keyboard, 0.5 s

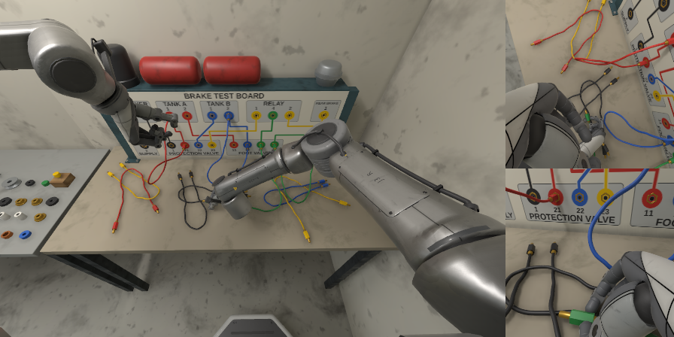R -175 699 456, -58 81 3, 5 0 100, 3, tips 17 37 122, 19 64 124, 7 47 79, -11 44 70. L -206 304 417, 70 56 44, 62 -78 1, 10, tips 17 -32 122, 18 -70 124, 7 -47 80, -11 -43 71. Base. Head -1 47. Camera 704, 0 73 68, 100 0 0

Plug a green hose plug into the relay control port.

R> r21 x3 thumb 1 7 -3 index 2 -6 -3 middle 0 0 -4 ring 0 0 -5 L> x1
